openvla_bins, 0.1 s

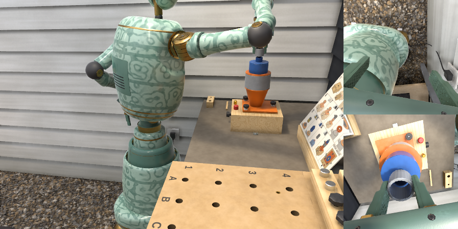R 412 -299 1428, 6 90 42, -98 -3 20, 40. L -225 34 1882, 14 93 34, 55 -36 76, 110. Base. Camera 1395, -4 -92 -39

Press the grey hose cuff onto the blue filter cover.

128 129 128 138 129 125 69 128 128 128 128 128 128 255 128 128 128
